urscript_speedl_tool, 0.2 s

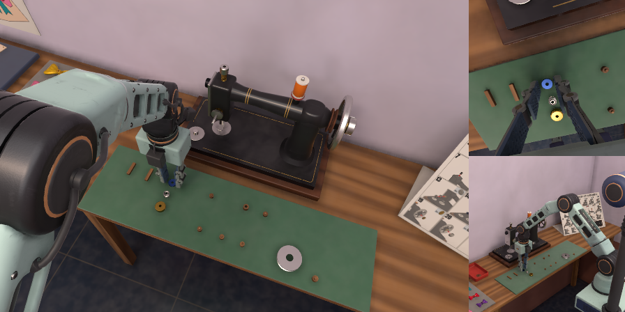R -111 714 393, 0 100 0, 95 0 -33, 28. Base. Camera 750, 5 84 54, 100 -6 0

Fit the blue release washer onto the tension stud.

speedl(in_tool([0.000, 0.000, 0.028, 0.04, 0.01, 0.00]), a=5)
rq_move(203)
set_base([0.000, 0.000, 0.00])
